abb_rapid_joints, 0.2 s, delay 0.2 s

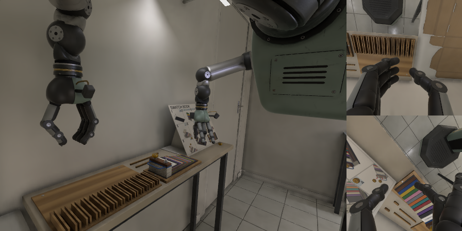R joints 99 49 -116 115 -70 -2 10, 458 -248 935, -1 1 -100, -82 58 1, 57, tips 0 -45 145, 23 103 129, 0 30 147, -23 100 132. L joints 123 55 -128 112 -74 14 53, 484 333 1040, -1 0 -100, -1 100 0, 21, tips 0 20 144, 23 -19 147, 0 -19 147, -23 -18 146. Torso joints 802. Base. Camera 28 496 1166, 63 -77 -14, -77 -64 5
T_ROB_R: MoveAbsJ [99.0,48.7,-115.5,114.9,-70.3,-2.1,9.8], vmax, fine, tool0;
T_ROB_R: g_MoveTo 57.2;
T_ROB_R: Set_thumb [0.0,-45.0,144.7];
T_ROB_R: Set_index [23.0,102.7,128.9];
T_ROB_R: Set_middle [0.0,29.9,146.5];
T_ROB_R: Set_ring [-23.0,99.9,131.6];
T_ROB_L: MoveAbsJ [123.1,55.0,-128.4,111.6,-73.7,13.5,53.0], vmax, fine, tool0;
T_ROB_L: g_MoveTo 21.4;
T_ROB_L: Set_thumb [0.0,20.2,144.4];
T_ROB_L: Set_index [23.0,-19.2,146.6];
T_ROB_L: Set_middle [0.0,-19.0,146.6];
T_ROB_L: Set_ring [-23.0,-18.5,146.2];
Set_torso [801.7];
Set_base [0.0,0.0,0.0];

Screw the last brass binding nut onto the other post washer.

T_ROB_R: MoveAbsJ [101.1,61.4,-118.3,111.7,-70.9,-1.6,3.5], vmax, fine, tool0;
T_ROB_R: g_MoveTo 37.8;
T_ROB_R: Set_thumb [0.0,-28.7,144.8];
T_ROB_R: Set_index [23.0,103.0,128.7];
T_ROB_R: Set_middle [0.0,25.8,146.5];
T_ROB_R: Set_ring [-23.0,103.0,128.8];
T_ROB_L: MoveAbsJ [122.9,55.0,-128.4,111.5,-73.6,13.4,53.0], vmax, fine, tool0;
T_ROB_L: g_MoveTo 21.6;
T_ROB_L: Set_thumb [0.0,20.3,144.3];
T_ROB_L: Set_index [23.0,-19.3,146.5];
T_ROB_L: Set_ring [-23.0,-18.1,146.1];
Set_torso [803.1];
